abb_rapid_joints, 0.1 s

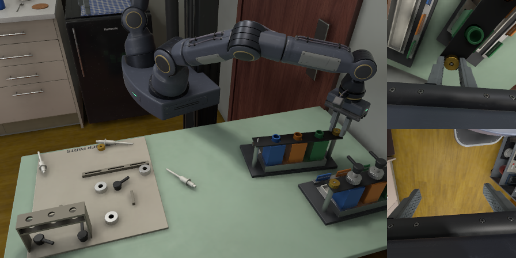R joints 20 -22 18 115 -13 85 -2, 249 -279 305, 0 0 -100, 0 100 0, 110. L joints 114 45 -37 44 41 84 53, -271 692 134, 0 -1 -100, 22 -98 1, 25. Torso joints 533. Base. Camera 511 1196 775, -37 -69 -62, -88 47 1
T_ROB_R: MoveAbsJ [20.3,-22.3,18.2,114.7,-13.2,85.5,-2.4], vmax, fine, tool0;
T_ROB_R: g_MoveTo 110.0;
T_ROB_L: MoveAbsJ [113.8,45.0,-37.4,44.2,40.5,83.7,53.5], vmax, fine, tool0;
T_ROB_L: g_MoveTo 24.7;
Set_torso [532.8];
Set_base [0.0,0.0,0.0];

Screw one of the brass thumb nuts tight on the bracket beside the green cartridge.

T_ROB_L: MoveAbsJ [115.3,44.5,-33.3,43.8,37.3,83.4,27.1], vmax, fine, tool0;
T_ROB_L: g_MoveTo 20.0;
Set_base [0.1,0.0,0.0];
